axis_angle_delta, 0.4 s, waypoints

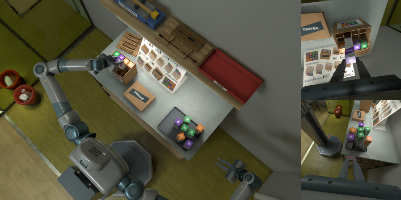R 525 -508 263, -2 57 -82, 100 4 0, 16. L 596 439 304, 59 10 -80, -5 99 9, 40. Base. Camera 275 -261 1723, 17 22 -96, 68 -74 -5

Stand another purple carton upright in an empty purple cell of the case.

right position: 0.0 0.0 0.0; rotation: 0.51 -0.74 0.44 0.3
left position: -0.7 -0.7 -1.0; rotation: 0.27 0.93 -0.23 0.1; gripper: 3.8
base: 0.0 0.0 0.0
